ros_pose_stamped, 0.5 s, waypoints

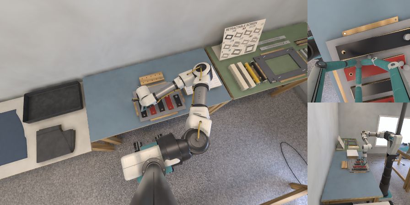R 397 -71 78, 0 0 -100, 70 -71 1, 12, tips 0 -12 198, 10 7 198, -11 6 198. Base. Camera 30 -25 1141, 34 -11 -93, -30 -95 0
pose: {position: {x: 0.3967, y: -0.0707, z: 0.0783}, orientation: {x: 0.926, y: 0.378, z: 0.001, w: 0.003}}
gripper: {position: 0.0121}
thumb: {thumb_x: 0.0000, thumb_y: -0.0124, thumb_z: 0.1979}
index: {index_x: 0.0104, index_y: 0.0065, index_z: 0.1979}
middle: {middle_x: -0.0111, middle_y: 0.0062, middle_z: 0.1979}
base: {forward: 0.0000, left: 0.0000, turn_left: 0.000}

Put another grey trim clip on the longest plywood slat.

pose: {position: {x: 0.3571, y: -0.0438, z: 0.0687}, orientation: {x: 0.926, y: 0.378, z: 0.000, w: 0.001}}
gripper: {position: 0.0250}
thumb: {thumb_x: 0.0000, thumb_y: 0.0117, thumb_z: 0.1883}
index: {index_x: -0.0191, index_y: -0.0129, index_z: 0.1819}
middle: {middle_x: 0.0190, middle_y: -0.0120, middle_z: 0.1824}
